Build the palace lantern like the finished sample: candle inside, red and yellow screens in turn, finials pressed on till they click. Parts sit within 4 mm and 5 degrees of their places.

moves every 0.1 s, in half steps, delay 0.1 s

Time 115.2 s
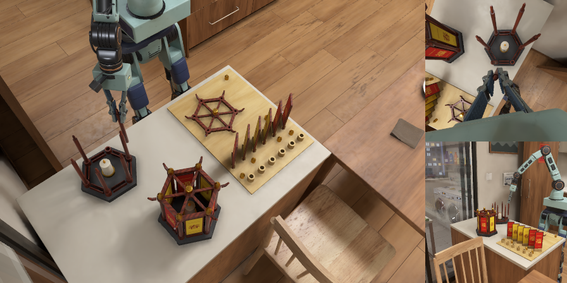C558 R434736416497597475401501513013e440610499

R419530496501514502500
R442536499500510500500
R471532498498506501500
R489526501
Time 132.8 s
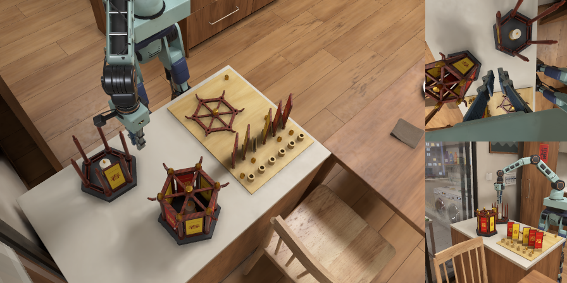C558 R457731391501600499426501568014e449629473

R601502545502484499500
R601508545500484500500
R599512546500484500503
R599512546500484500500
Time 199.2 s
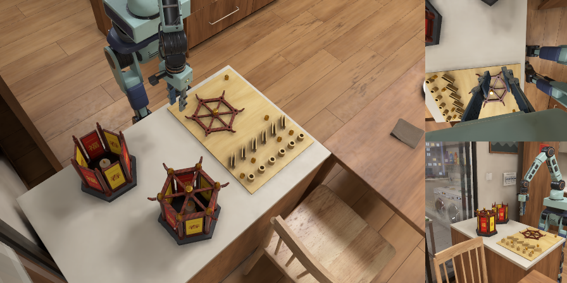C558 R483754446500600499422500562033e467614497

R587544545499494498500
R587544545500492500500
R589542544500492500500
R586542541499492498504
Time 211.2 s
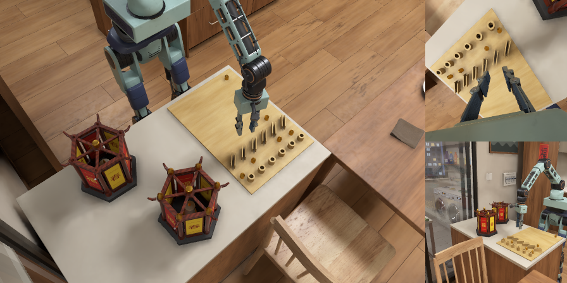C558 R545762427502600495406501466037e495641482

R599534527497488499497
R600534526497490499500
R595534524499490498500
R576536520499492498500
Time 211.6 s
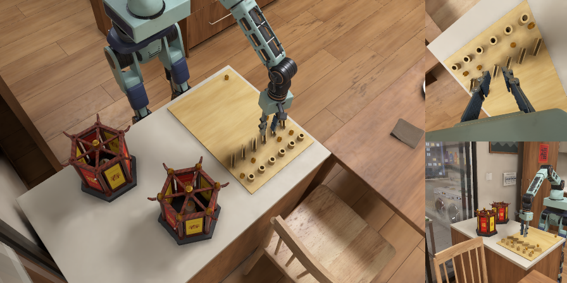C558 R566770433503600494409500459034e507654484

R552540513499494498500
R528536507
R510530502
R502516499
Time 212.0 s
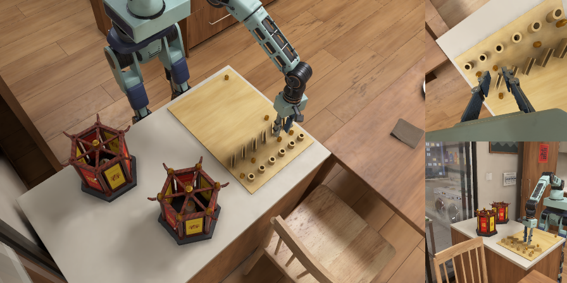C558 R579778436503600494411500455034e514666485

R500508500
hold
R500500500
hold
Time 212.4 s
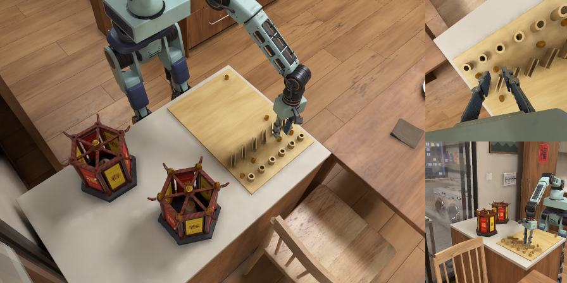C558 R579780436504600494411501455034e514668485

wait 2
R502510499
R504522498
R502536499
R502542499
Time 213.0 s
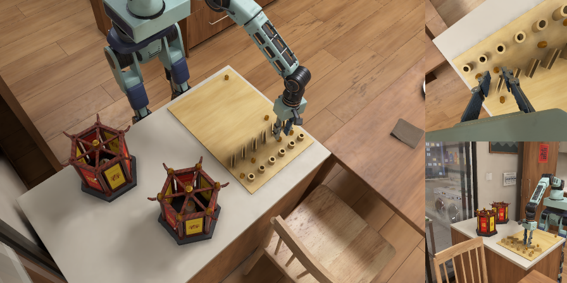C558 R579782436504600494411501455034e515670485

R502534499
R500524500
hold
hold
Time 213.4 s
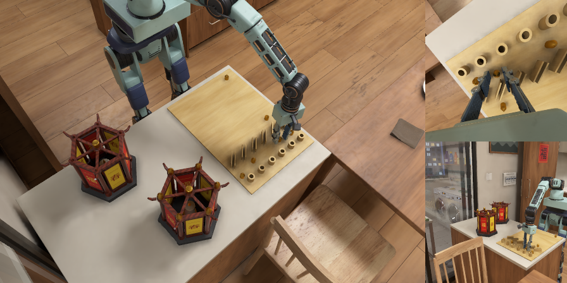C558 R580789436504600494411501455034e516676484

hold
R500500500500500500475
hold
hold
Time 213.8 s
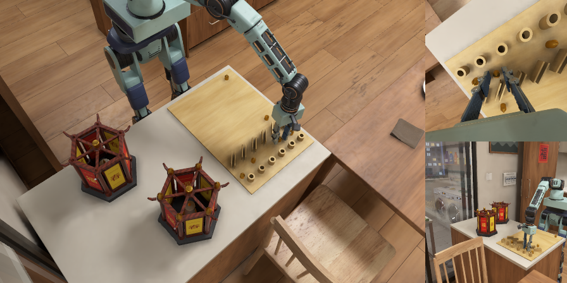C558 R579790436504600494411501455032e516676484

hold
hold
hold
hold
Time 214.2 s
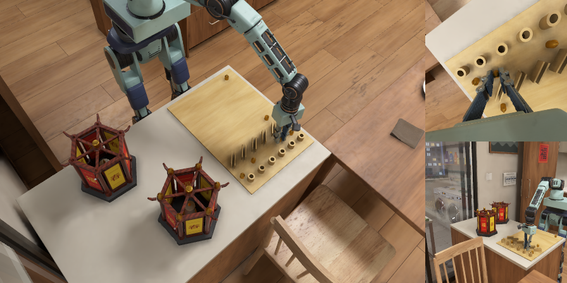C558 R579790436504600494411501455017e516676484

hold
R500486500
R497468499
R486456493
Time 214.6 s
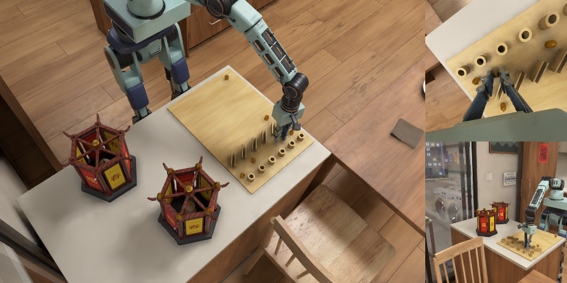C558 R579788436504600494411501455017e515675484

R470454488500504500500
R445456477500508500500
R418458468500510500500
R408460464500510500500
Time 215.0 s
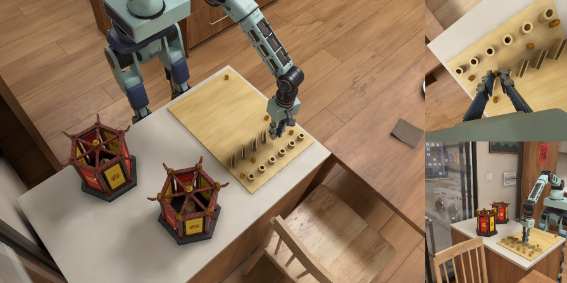C558 R571778432504600493409501458017e511664484

R404460461501510502500
R405460463501510502500
R403460462501512502500e441450482
R405460463501512502500e441454483
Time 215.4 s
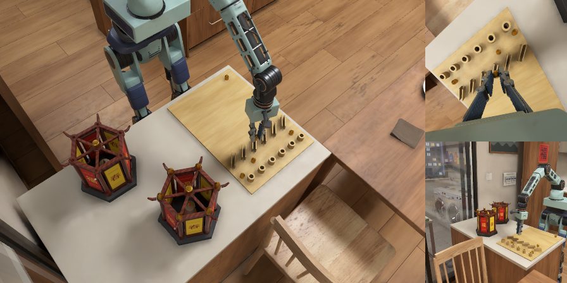C558 R550770424504600493406501465017e500650480

R405460463501510502500e446458488
R405460463501510502500e447462492
R403460462500512500500e446466492
R404460461502512499500e446468494
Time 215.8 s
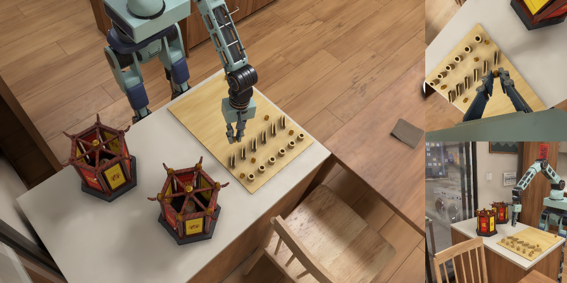C558 R529761415503600493404501473017e488640477

R405460463503510501500e449472495
R405460463501510502500
R405460463501512502500
R404460461500512500500
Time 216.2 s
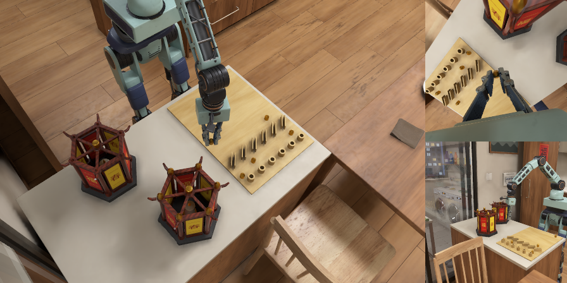C558 R508752407502600493402501481017e476633476

R407460462500510500500
R405460463500510500500
R404460461498510501500
R403460462501512502500
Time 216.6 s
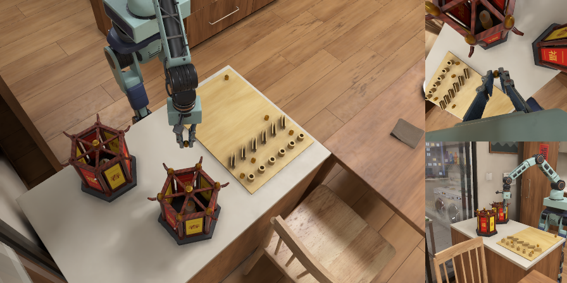C558 R488743399502600493401501489017e466629476

R403460464501512502500
R404462461500510500500
R404464461500510500500
R403470462500512500500
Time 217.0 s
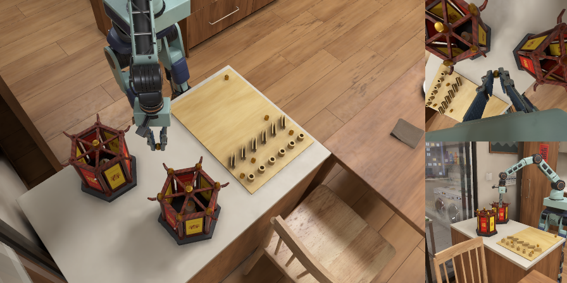C558 R467735390501600493400501497017e456629474

R402476460498512501500
R400482461498510501500
R399490459500510500500
R399496459500510500500
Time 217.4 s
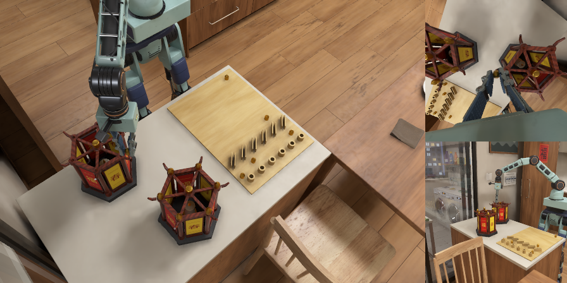C558 R445730381501600493400501505017e448632470

R404502461499510503500
R422510470498510501500
R443518478
R469526486498502501500
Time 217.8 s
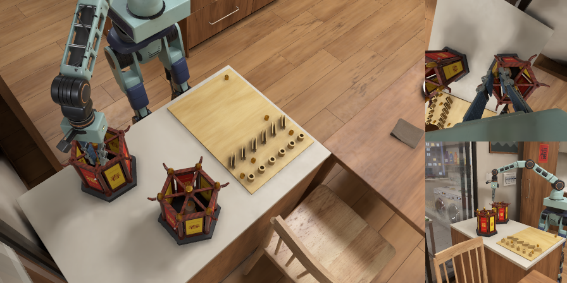C558 R426731374500600493401501513017e439641464

R489526494
R500518500
R501508502
hold
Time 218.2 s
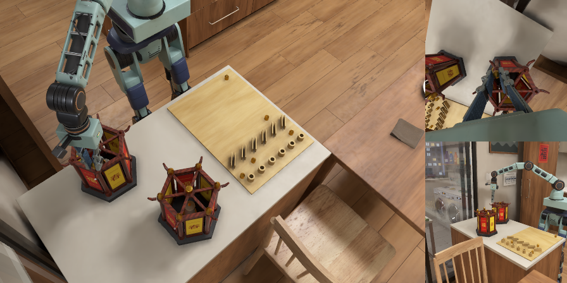C558 R424736373500600492401501513017e437644462

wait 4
R500506500
R498514501
R498518501
R500516500
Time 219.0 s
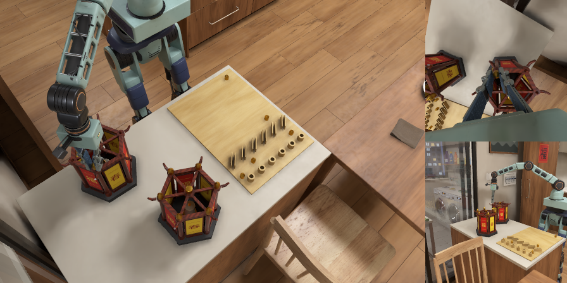C558 R424737373500600492401501513017e437644462

R501516502
R501516502
R500512500
hold
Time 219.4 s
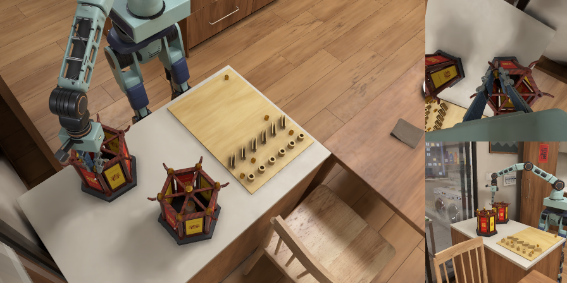C558 R424741373500600492401501513017e437645461

hold
R501514502
R499524503
R500532504
R500540504
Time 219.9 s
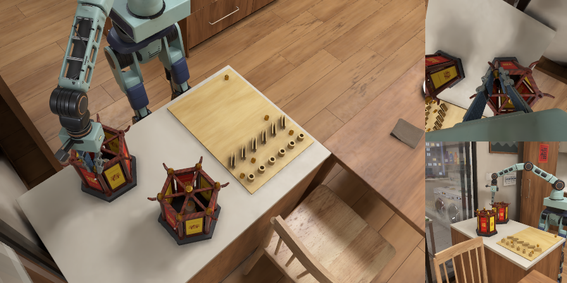C558 R424741373499600491401501513017e437645461

R502538504
R502532504
R502522504
R499510503
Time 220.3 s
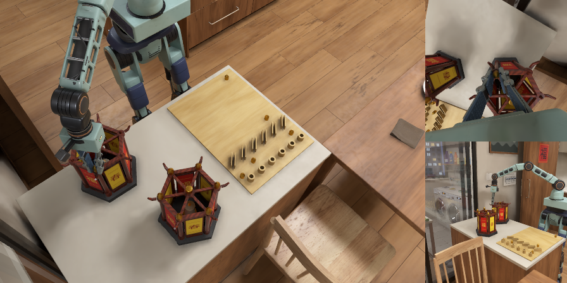C558 R424742373499600490401501513017e437645461

R500498500
R500488500
R500486500
R500490500
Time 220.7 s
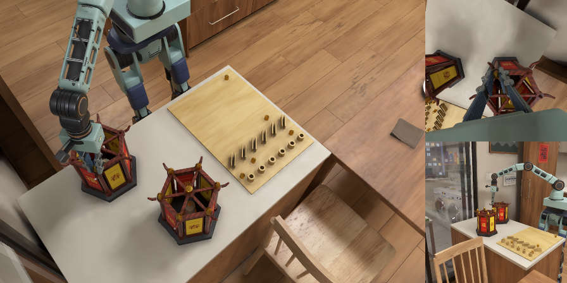C558 R424741373500600492401501513017e437645461

hold
hold
R500498500
hold
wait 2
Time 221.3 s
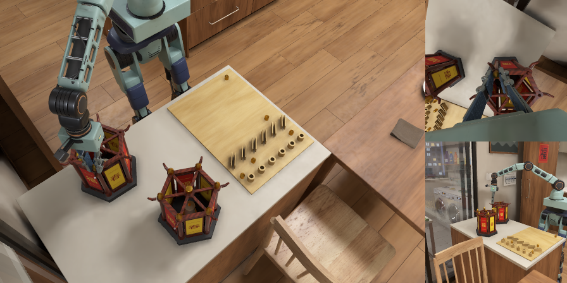C558 R424740373500600492401501513017e437645461

R500506500
R500512500500500500510
hold
hold
hold
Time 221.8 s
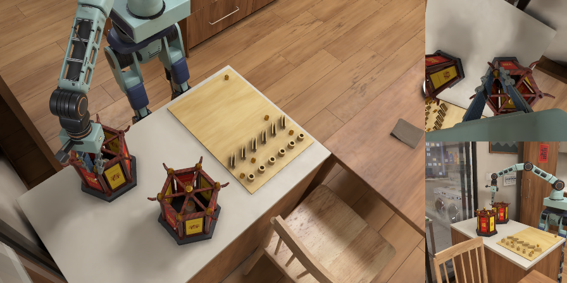C558 R424741373500600492401501513025e437646461

hold
R500502500
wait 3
R500484500
R502468499
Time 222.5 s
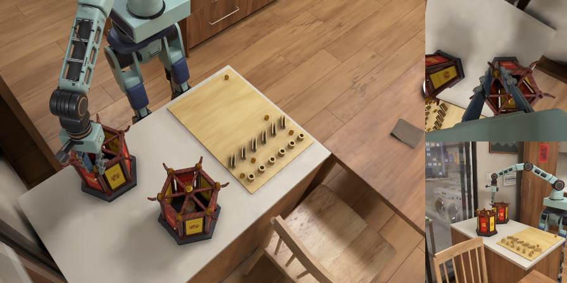C558 R424741373500600492401501513027e437646461

R507454501500498500500
R519454507500494500500
R546470514500488500500
R575490522500480500500
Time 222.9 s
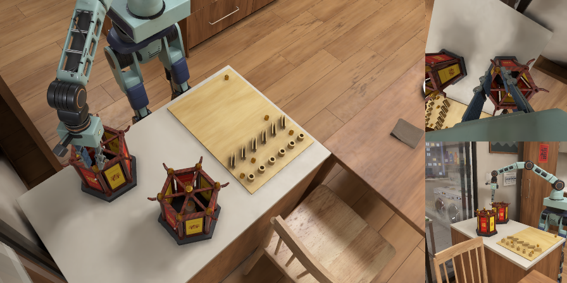C558 R425733373500600492401501511027e438642463

R594500526500474500500
R603500531500472500500
R606500532500472500500
R607500531500470500503
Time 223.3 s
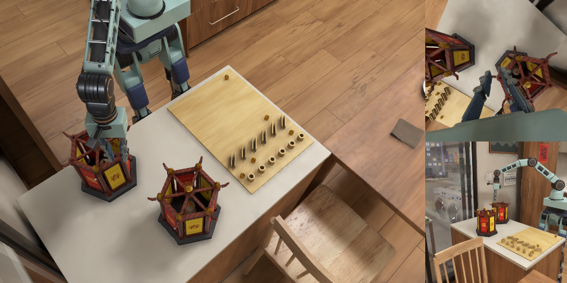C558 R444732379501600491400501493027e445635468

R607500531499470498500
R608500533499470498500
R607500531500472500500e528488513
R607500531502472499500e528494509
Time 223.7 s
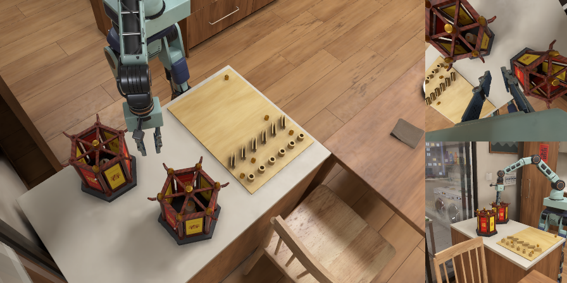C558 R468732386503600491404501471030e453629473

R605500530502470499500
R607500531499470498500
R609508530499470498500
R605518526499470498503
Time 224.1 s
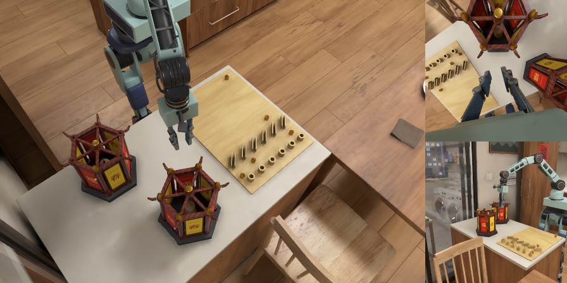C558 R491732393505600492413501451030e461628475

R602536519500468500500
R595552510500468500500
R585570502499468498500
R575582496499468498500
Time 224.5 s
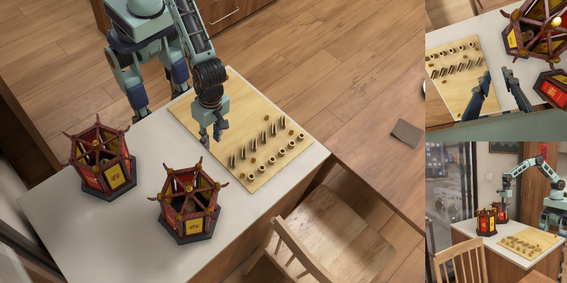C558 R513739398507600493427500432033e470634473

R569588492499470498500
R569590492497470499500
R566590491497472499500
R562590491497472499500
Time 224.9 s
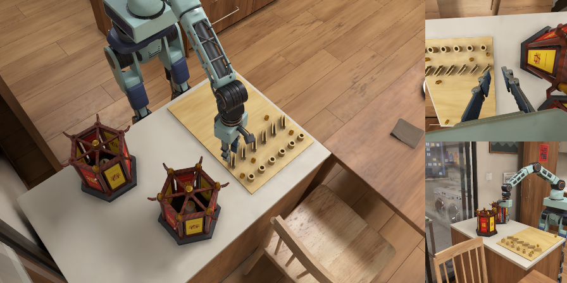C558 R529757397509600495445500417033e478650465

R551584491499476498500
R537572494499484498500
R521552497497492499500
R508534498
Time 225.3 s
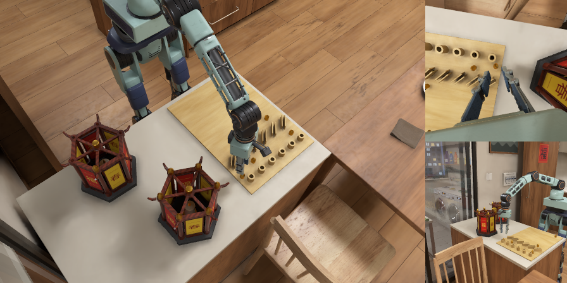C558 R540775395509599496460501408033e486669461

R500518500
R497508499
hold
R500502500
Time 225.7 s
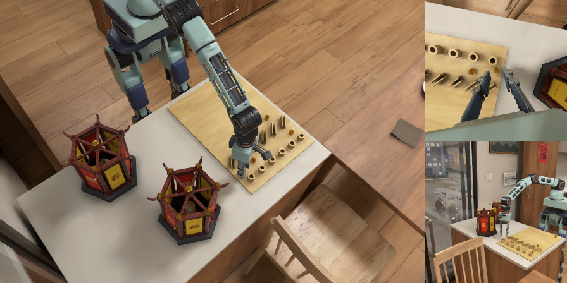C558 R541780395510599495461500408033e487672461

hold
hold
hold
R502510499
R502522499
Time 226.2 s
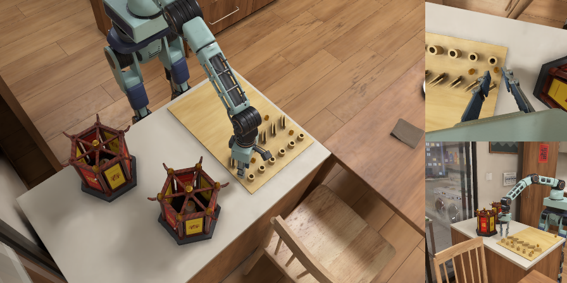C558 R541780395510599495461500408033e487672461

R502536499
R501540497
R500536500
R500522500
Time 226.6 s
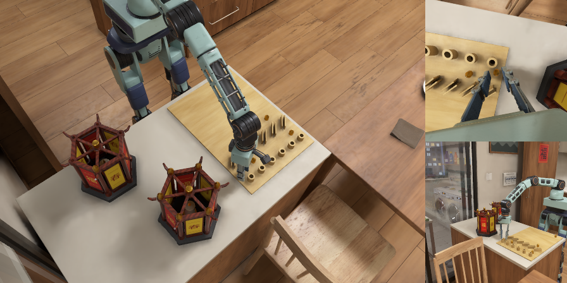C558 R541787395510599496461500408033e488678460

R500510500
hold
hold
R500500500500498500476
